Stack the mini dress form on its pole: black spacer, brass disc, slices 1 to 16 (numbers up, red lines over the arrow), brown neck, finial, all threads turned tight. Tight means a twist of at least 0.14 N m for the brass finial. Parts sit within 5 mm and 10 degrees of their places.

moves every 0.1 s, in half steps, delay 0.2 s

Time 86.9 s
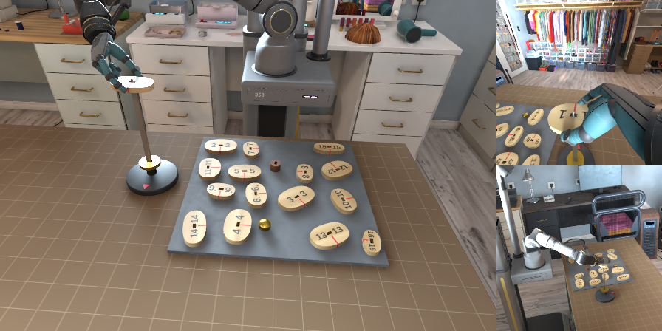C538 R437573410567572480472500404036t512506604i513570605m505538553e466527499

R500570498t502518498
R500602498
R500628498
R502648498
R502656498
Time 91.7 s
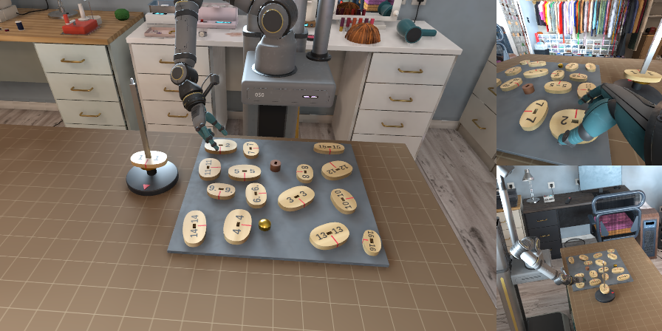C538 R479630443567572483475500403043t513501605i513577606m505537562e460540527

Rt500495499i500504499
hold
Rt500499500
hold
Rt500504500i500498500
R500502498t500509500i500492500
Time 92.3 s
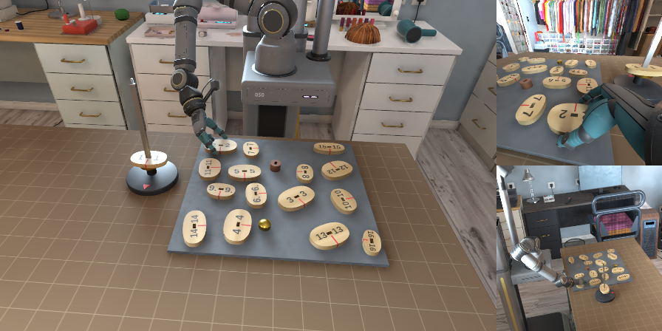C538 R478633443567572483475500403048t513498604i513580606m505537562e460542527

Rt500511500i500489500
Rt500504500i500497500
R500502500t500509500i500493500m500500498
Rt501515500i501486500m500500497
R500498500t501516500i501485500
R500482498t500518499i501483499m500500497
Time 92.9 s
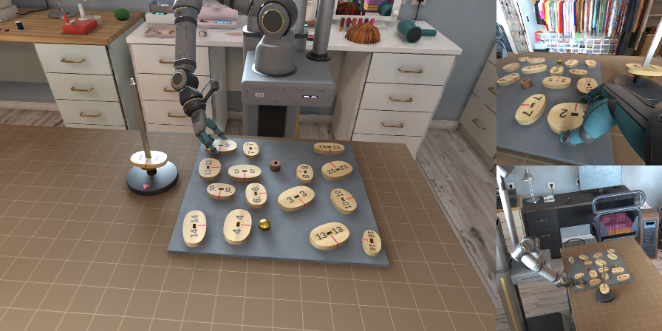C538 R478633443567572483475500403037t513506604i513574605m505537561e459542527

R499460496
R487428485m500500497
R475402472
R464382460500502500500
R457370450t501517498m500500498
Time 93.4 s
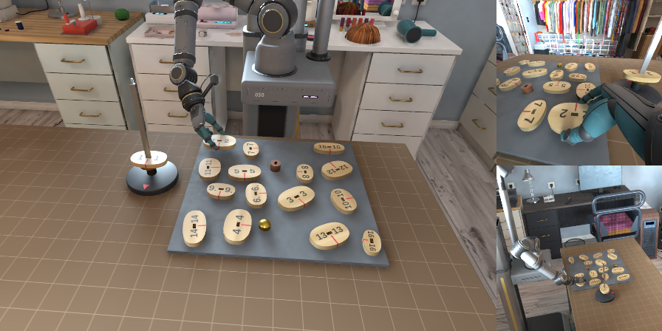C538 R477625441567572483475500403037t512506605i513574606m505537557e462535526

R454364445
R452362445500502498500
R451360443m500500498
R450360445500504498500
R451360443
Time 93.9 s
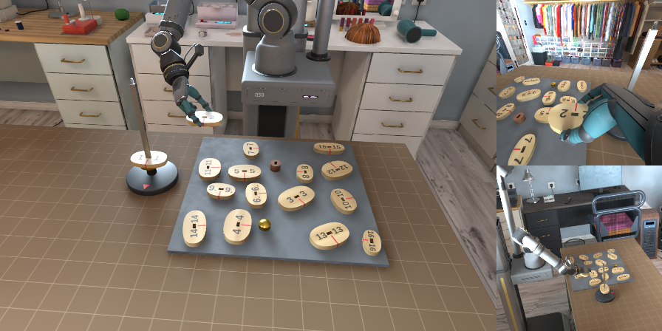C538 R468600432567572482473501404037t512506605i513574606m505537554e472519520

R451362443
R451362443498502500500
R447364442
R438378434498504500500
R427400421
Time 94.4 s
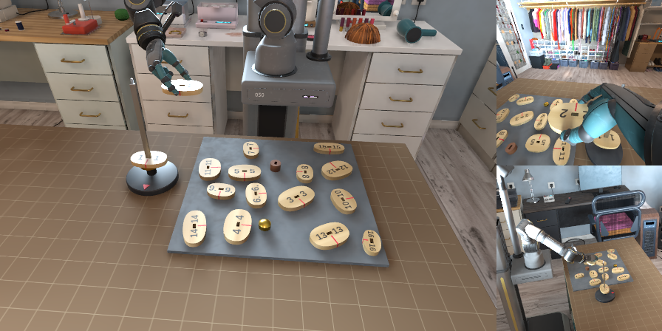C538 R458574421567572481472500404037t512506604i513574606m505537553e478513513

R416440406
R407478400500504500500
R416508406
R431522422
R456522448
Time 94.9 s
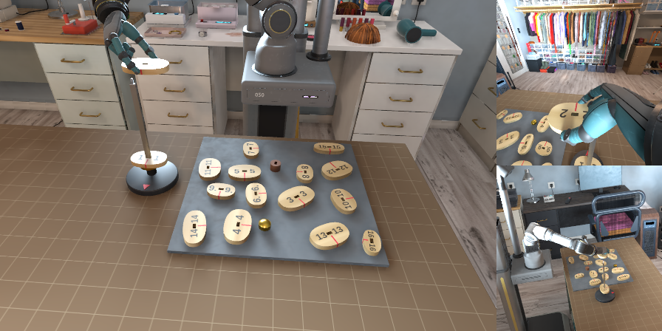C538 R443561405567572480471500404037t512506604i513574606m505537553e470523498

hold
hold
R497502497
hold
hold
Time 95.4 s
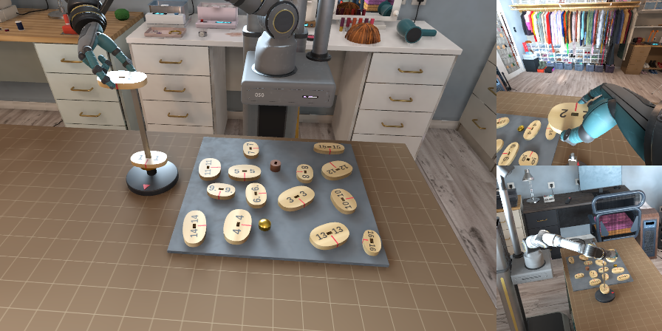C538 R437564399566572479470500405037t512506604i513574606m505537553e467531490

R501502515
R500502531
R500504547
R501504555
R501504555
R502506549t502517499m500501499
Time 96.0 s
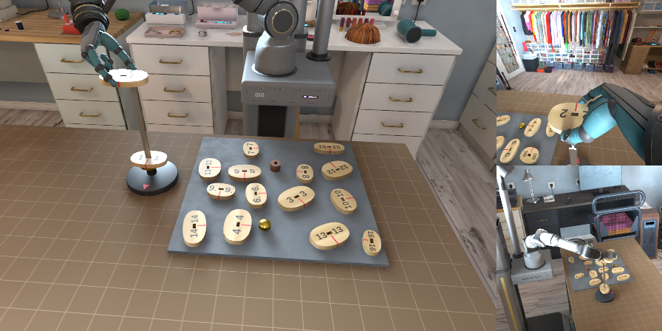C538 R437565404566572479469500405037t512506604i513574606m505537553e467528495

R501506535
R500510518
R500510508
R502512502
R500514500
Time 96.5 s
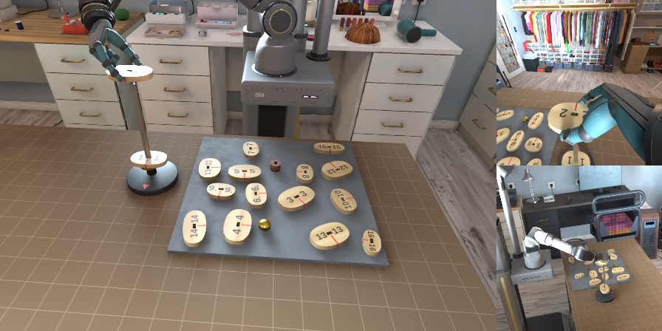C538 R437566411566572479469500405037t513506605i513573606m505538552e468525500

R500514498
hold
hold
hold
hold
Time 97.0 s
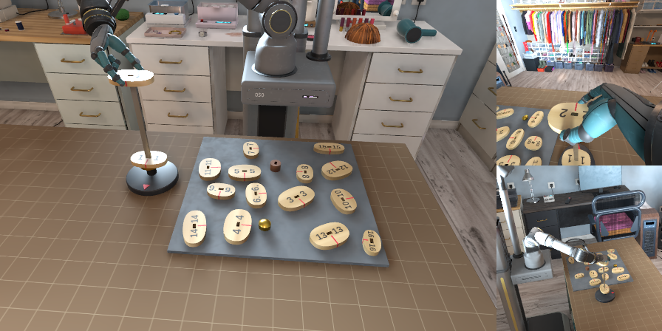C538 R437568411566572479470500405037t513506605i513573606m505538552e467525501

R500506500500496500500
R500510500500494500500
R500516500
R500516498
R500518498
R500518498
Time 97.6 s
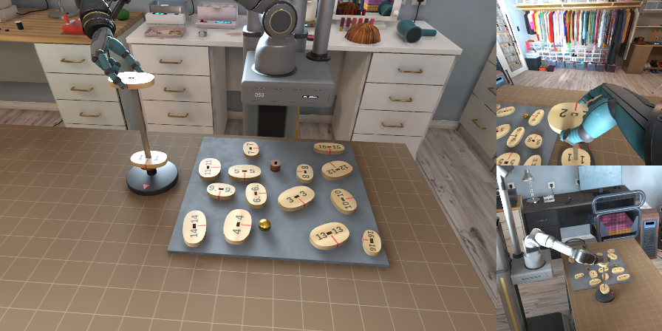C538 R437570411567572481472500404037t513506605i513573606m505538552e467526500

R500524500
R500534500
R500550500
R500570498e480528506
R500600498
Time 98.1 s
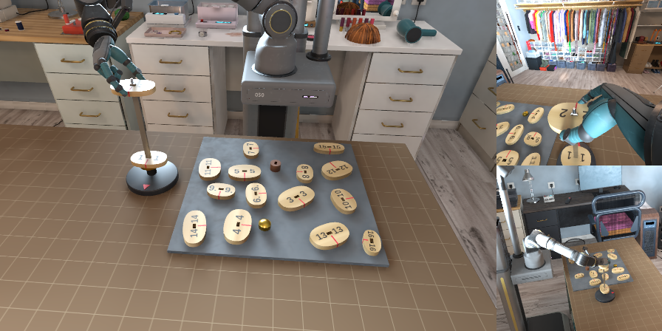C538 R437576411567572481472500404037t513506605i513573606m505538552e465528500

R500628498
R502648500
R502654500t499517498
R502644500
R502624498
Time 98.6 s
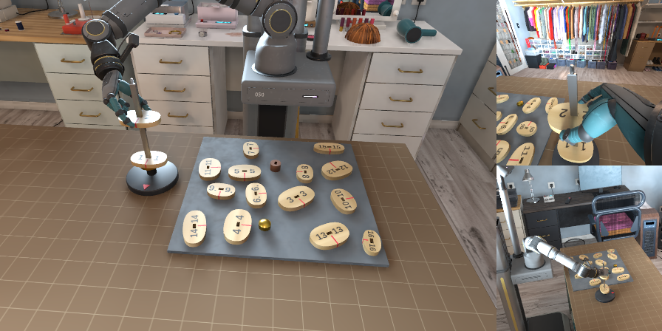C538 R437598411567572481472500404037t513506605i513573606m505538552e460539500

R500592498
R500562498
R500538500
R500524500
R500514500
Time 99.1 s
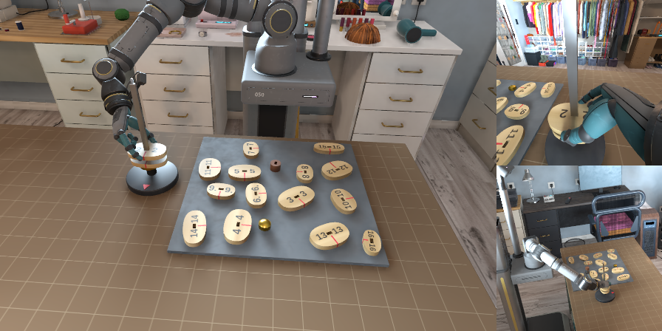C538 R437616411567572481472500404037t512506604i513573606m505538552e457549498

Rt501517499
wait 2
Rt501513500i501488500
R500494500t500504500i500496500
R498478500t500499500i500501500
R489460504t500499500i500501500
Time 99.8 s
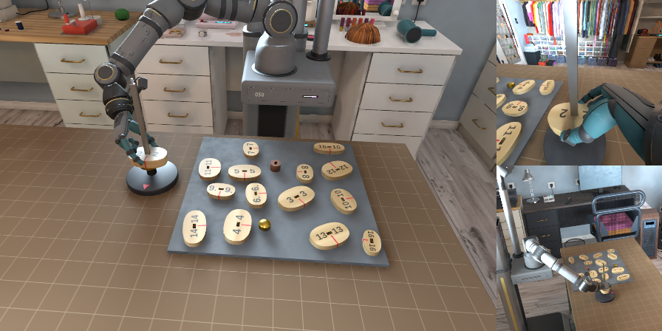C538 R437618411567572481472500404038t513506605i513573606m505538552e457550498

R460446516t500498500i500502500
R435444535500498500500t500498500i500502500
R440454569502494502500t500494500i500505500m500499502
R468470602501488504500t500493500i500506500m500499506
R506484626501484506500t500495500m500498506
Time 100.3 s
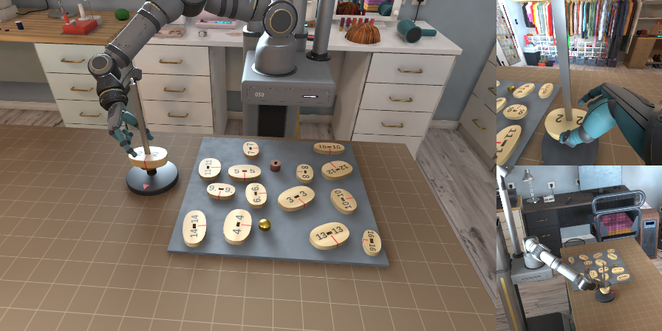C538 R431611414567572481472500404042t512502604i513577606m505538552e457548499

R537494633500480508500m500499506
R573504609502476509500m500500504
R603512573502474509500m500501503
R626518521502474509500
R634522477500476508500m500500501e519464506
